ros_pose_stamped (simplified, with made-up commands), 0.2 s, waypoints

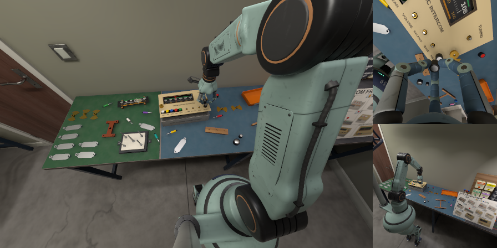R 481 62 180, 0 -1 -100, 57 -82 1, 16, tips 0 -17 146, 14 8 146, -14 8 146. Base. Head -5 60. Camera 35 205 713, 50 -4 -87, -9 -100 0
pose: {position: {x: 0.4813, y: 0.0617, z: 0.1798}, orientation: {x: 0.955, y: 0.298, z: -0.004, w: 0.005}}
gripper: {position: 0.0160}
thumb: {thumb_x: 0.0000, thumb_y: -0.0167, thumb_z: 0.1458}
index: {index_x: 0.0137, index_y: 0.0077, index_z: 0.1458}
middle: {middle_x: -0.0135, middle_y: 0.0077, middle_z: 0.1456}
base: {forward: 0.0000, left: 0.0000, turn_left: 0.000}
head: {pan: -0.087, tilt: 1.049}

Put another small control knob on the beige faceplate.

pose: {position: {x: 0.4864, y: 0.0854, z: 0.1698}, orientation: {x: 0.973, y: 0.231, z: -0.002, w: 0.000}}
gripper: {position: 0.0016}
thumb: {thumb_x: 0.0000, thumb_y: -0.0054, thumb_z: 0.1400}
index: {index_x: -0.0030, index_y: -0.0011, index_z: 0.1362}
middle: {middle_x: 0.0024, middle_y: -0.0014, middle_z: 0.1357}
head: {pan: -0.090, tilt: 1.046}
